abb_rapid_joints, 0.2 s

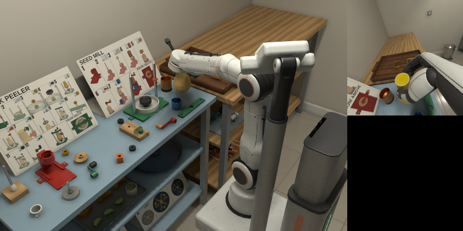R joints 14 -3 111 -75 56 128, 619 -293 170, 67 -22 -70, -31 -95 1, 49, tips 21 30 177, 34 99 178, 8 101 178, -14 58 82, -30 59 74. Torso joints 334. Base. Camera -325 853 985, 53 -60 -59, -77 -64 -4
MoveAbsJ [14.2,-2.7,110.7,-75.1,55.7,128.1], vmax, fine, tool0;
g_MoveTo 48.6;
Set_thumb [20.8,30.0,176.6];
Set_index [33.8,99.1,178.0];
Set_middle [8.4,100.6,177.8];
Set_ring [-13.8,58.3,82.2];
Set_little [-30.4,58.5,74.2];
Set_torso [334.4];
Set_base [0.0,0.0,0.0];

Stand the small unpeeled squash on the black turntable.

MoveAbsJ [10.1,-7.7,112.0,-73.2,58.7,123.3], vmax, fine, tool0;
g_MoveTo 33.6;
Set_thumb [23.7,55.3,170.6];
Set_index [32.6,85.3,175.1];
Set_middle [8.0,87.5,173.7];
Set_ring [-14.8,60.3,80.2];
Set_little [-30.3,58.7,72.6];
